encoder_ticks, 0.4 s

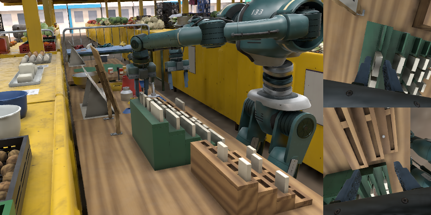R joints 82 83 -99 132 -95 71 -42, 309 -288 181, 0 17 -98, -100 0 0, 66. L joints 88 -9 -97 47 -81 76 -35, 538 -109 213, 0 -17 -98, -100 0 0, 25. Torso joints 486. Base. Camera 822 1102 516, -28 -92 -29, -95 30 -5
2983,2996,925,3545,970,2855,1567,66,3051,1949,945,2582,1128,2909,1645,25,486,0,0,2048

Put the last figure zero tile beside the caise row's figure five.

2983,2996,926,3546,970,2856,1568,66,3123,2039,976,2722,1152,2956,1698,65,486,0,0,2048
